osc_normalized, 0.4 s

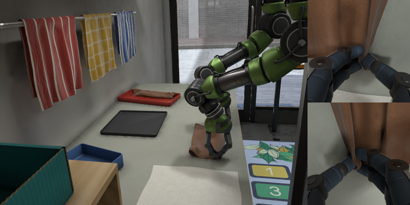R 250 -124 18, 5 0 -100, 100 1 5, 0, tips 0 -10 146, 12 3 148, -12 2 147. L 252 125 18, 4 0 -100, -100 -1 -4, 0, tips 0 11 147, 12 -2 147, -12 -2 147. Base. Camera 240 981 515, 24 -91 -33, -97 -24 -6

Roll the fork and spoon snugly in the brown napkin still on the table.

[0.067, -0.005, 0.133, 0.001, 0.014, 0.000, 0.99, 0.000, 0.000, 0.000, 0.000, 0.000, 0.000, 0.000, 0.000, 0.000, 0.046, 0.010, 0.134, -0.001, 0.004, 0.000, 0.99, 0.000, -0.020, -0.014, 0.000, 0.016, -0.009, 0.000, 0.016, -0.009, 0.000, 0.000, 0.000]
